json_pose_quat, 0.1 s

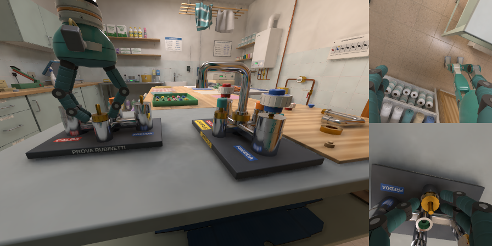R 496 -23 940, 1 4 -100, 7 100 4, 31, tips 0 -25 145, 12 23 146, -12 23 146. L 301 380 1116, 0 0 -100, 0 -100 0, 126, tips 0 75 145, 12 -74 147, -12 -74 147. Base. Head -30 20. Camera 184 -47 1010, 81 -47 -34, -50 -87 0
{"right": {"position": [0.496, -0.023, 0.940], "rotation": [0.003, 0.033, 0.999, 0.021], "gripper": 0.031, "thumb": [0.000, -0.025, 0.145], "index": [0.012, 0.023, 0.146], "middle": [-0.012, 0.023, 0.146]}, "left": {"position": [0.301, 0.380, 1.116], "rotation": [0.001, -1.000, 0.000, -0.002], "gripper": 0.126, "thumb": [0.000, 0.075, 0.145], "index": [0.012, -0.074, 0.147], "middle": [-0.012, -0.074, 0.147]}, "base": [0.000, 0.000, 0.000], "head": [-0.523, 0.349]}

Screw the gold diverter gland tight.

{"right": {"rotation": [0.000, -0.026, 1.000, 0.017], "thumb": [0.000, -0.024, 0.145], "index": [0.012, 0.024, 0.146]}}
